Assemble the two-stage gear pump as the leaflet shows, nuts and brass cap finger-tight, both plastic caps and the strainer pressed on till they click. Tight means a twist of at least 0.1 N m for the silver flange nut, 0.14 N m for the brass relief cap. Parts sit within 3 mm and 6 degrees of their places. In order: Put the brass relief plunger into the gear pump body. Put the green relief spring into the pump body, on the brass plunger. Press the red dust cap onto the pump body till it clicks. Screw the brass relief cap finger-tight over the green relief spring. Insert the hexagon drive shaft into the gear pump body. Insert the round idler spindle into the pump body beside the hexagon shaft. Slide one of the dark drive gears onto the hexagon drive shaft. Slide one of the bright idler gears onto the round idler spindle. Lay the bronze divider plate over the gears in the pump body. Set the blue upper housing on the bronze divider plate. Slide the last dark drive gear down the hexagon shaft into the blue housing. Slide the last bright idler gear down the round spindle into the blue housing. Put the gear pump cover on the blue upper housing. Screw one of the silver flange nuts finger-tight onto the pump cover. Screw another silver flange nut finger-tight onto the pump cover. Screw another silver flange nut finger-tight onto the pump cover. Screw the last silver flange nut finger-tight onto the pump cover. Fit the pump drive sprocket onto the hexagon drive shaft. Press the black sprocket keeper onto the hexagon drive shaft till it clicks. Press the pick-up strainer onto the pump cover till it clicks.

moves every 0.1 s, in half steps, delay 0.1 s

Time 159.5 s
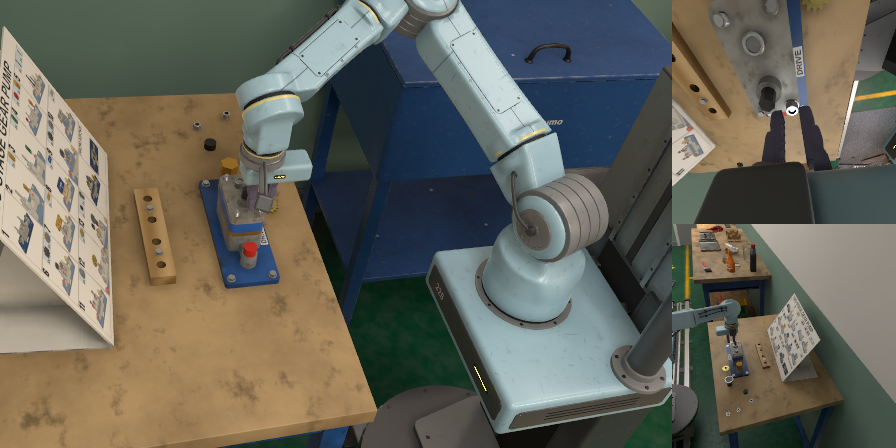C544 R512738500501600500593500537016e566669558

R505500494500404500500
R507500495500402500500
R506500497500400500500e500498500
R506500499500400500500
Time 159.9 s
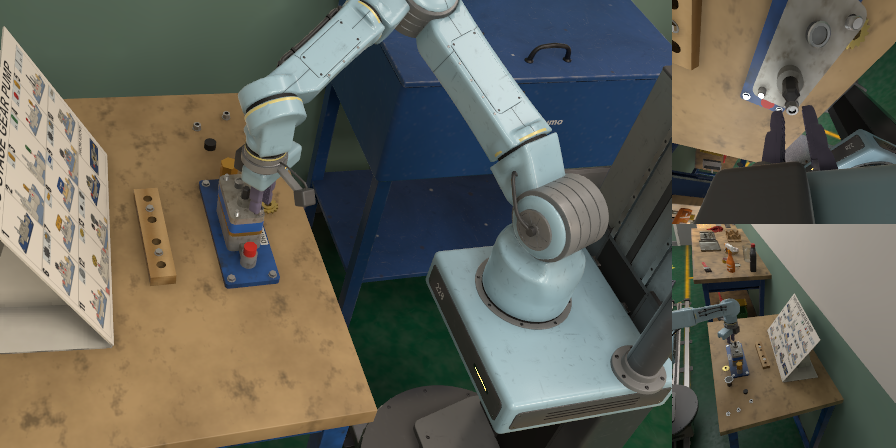C544 R513738499501600500545500589019e566668558

R508500499500400500500
R510500501500402500500
R508500503500402500500e504498500
R508500503500402500500e506500505
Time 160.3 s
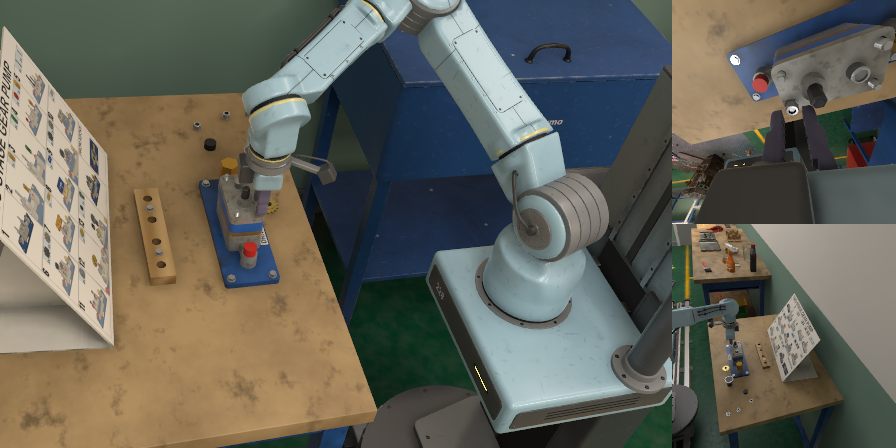C544 R515738499501600500473500596019e567667557

R508500503500400500500e506498503
R506500505500400500500e506496503
R503500506500402500500
R503500508500402500500
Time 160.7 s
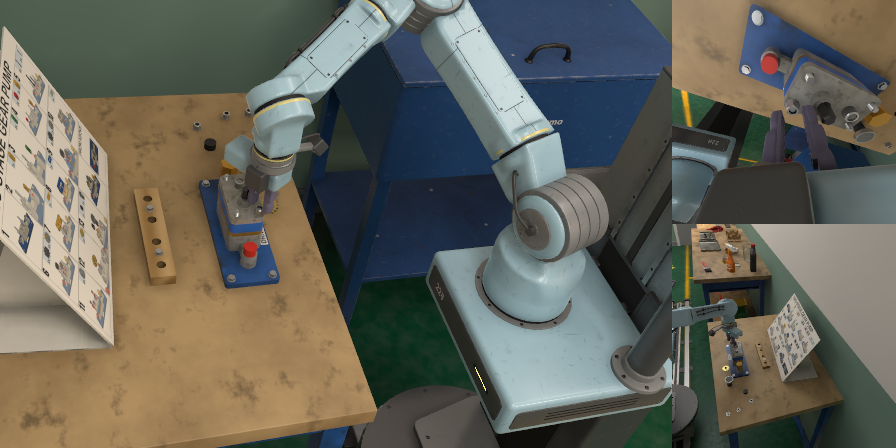C544 R516738500501600501415501552019e568667558

R501500508500400500500e507500507
R499500510500400500500
R497500508500402500500
R497500508500404502500
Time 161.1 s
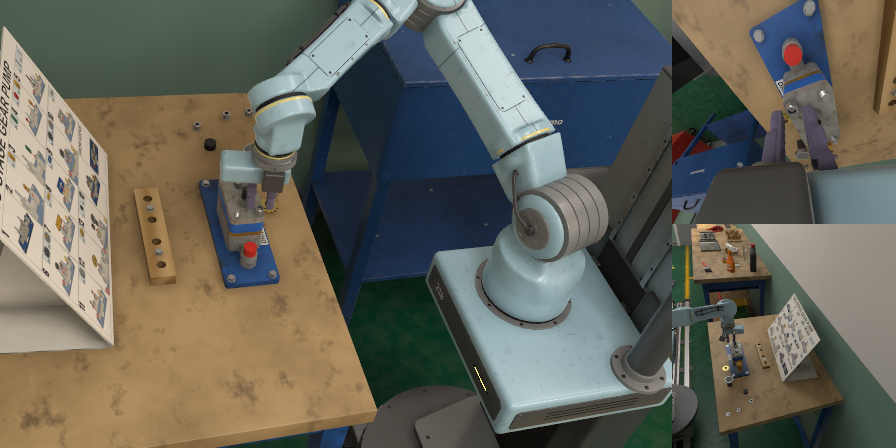C544 R516738502501600501402501481019e569666559

R497500508498406500500e503502506
R497500508500406500500e501506506
R494500503500412500500
R496500502500430500500
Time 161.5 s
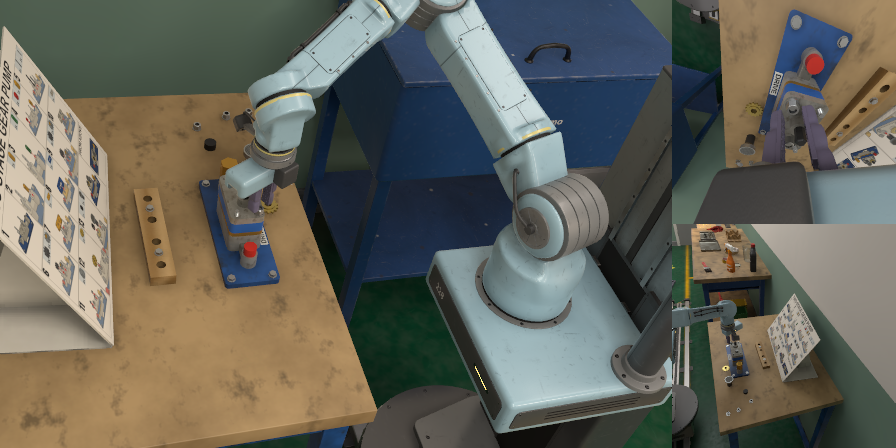C544 R515738503500600501438501422019e570666560

R496504502500452500500
R498514498500476500500
R497520494500494500481
R498514496
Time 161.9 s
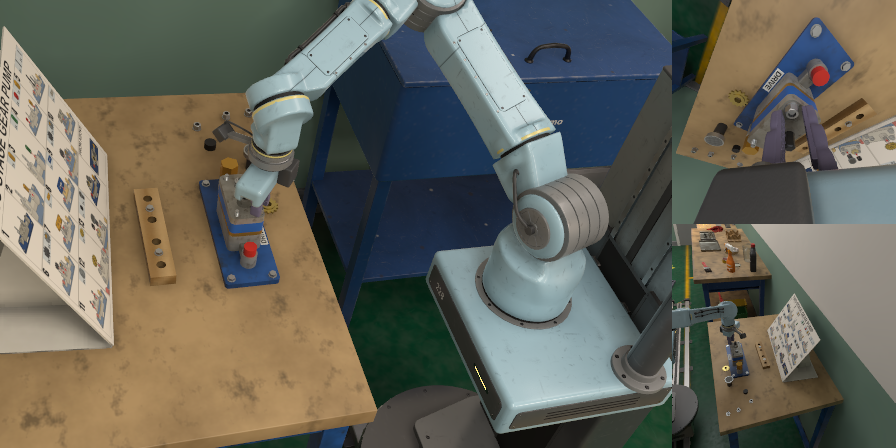C544 R515740503500600501464501407019e569666559

hold
hold
R500502500
hold
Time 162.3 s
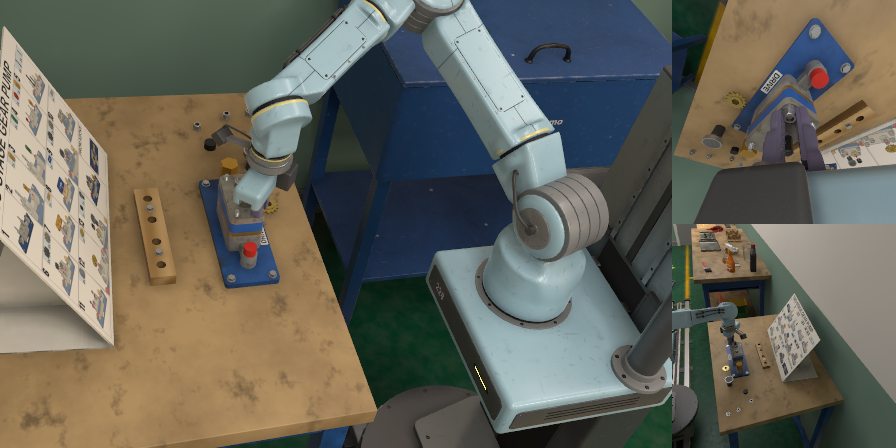C544 R514741502499600501464501407012e569667559

R500502500498510500500
R502502500498540500500
R502502498500572500500e498506502
R504502498500590500500
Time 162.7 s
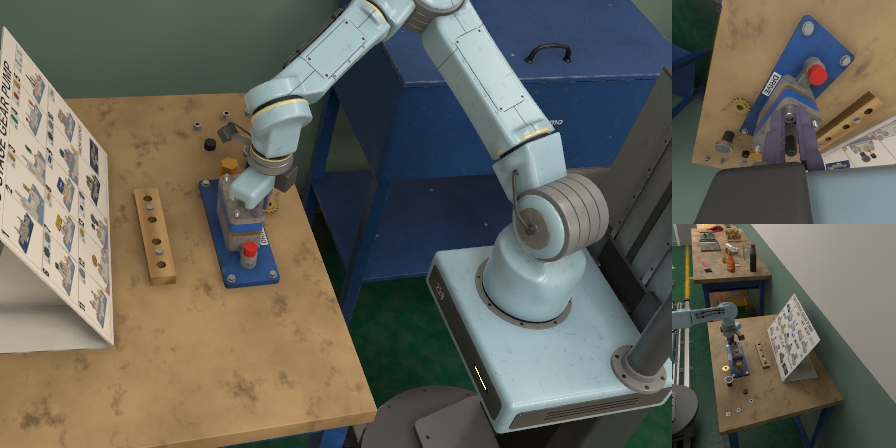C544 R515741502500600501446500416012e569667559

R502502496500598500500
R502502496500600500500e496504500
R502502496500600500500
R500502496500602500500
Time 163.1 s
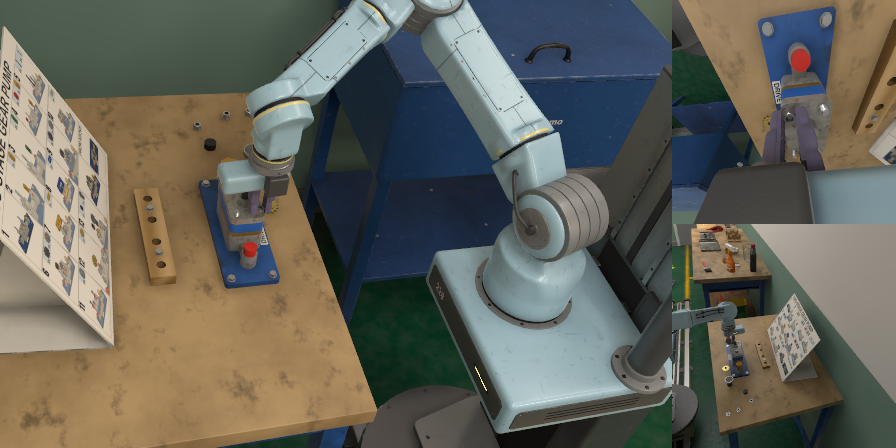C544 R515741501500600501404500472012e568668559

R500502496500602500500e494508499
R498502496500600500500
R498502496500600500500
R496502496500600498500e494508499
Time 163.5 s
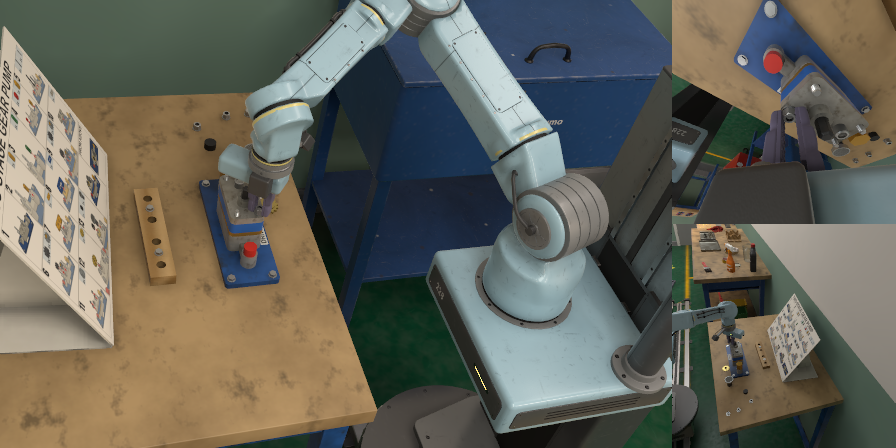C544 R515741500500600501411500545012e567669559

R496502498500598498500
R496502498500600500500
R496502498500600500500e496512504
R496502500500598500500
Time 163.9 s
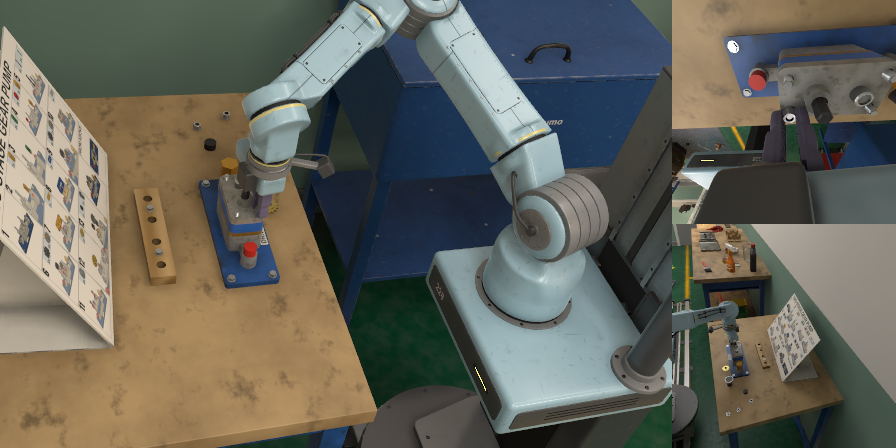C544 R514741500501600501465500594012e566670559

R496502500500600500500
R496502502500600500500
R496502502500598500500e495514506
R496502504498600500500
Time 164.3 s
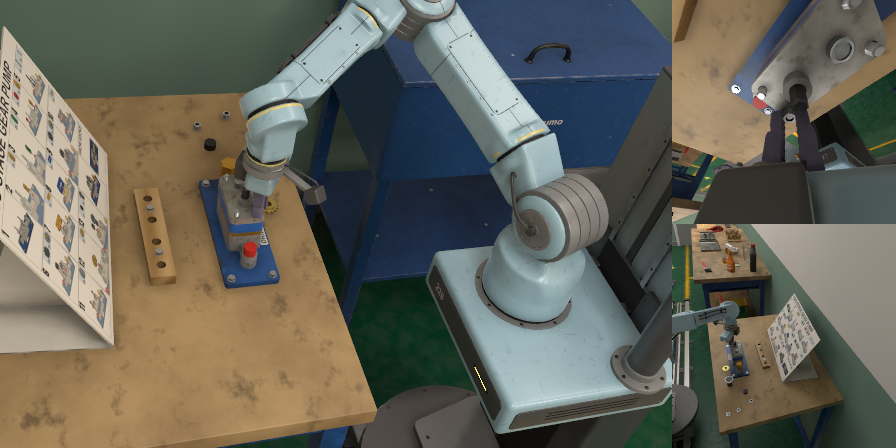C544 R513741500501600500537499593012e566671559

R496502504498600500500
R498502504500596500500
R498502504500592500500e499512506
R500502504500570500500
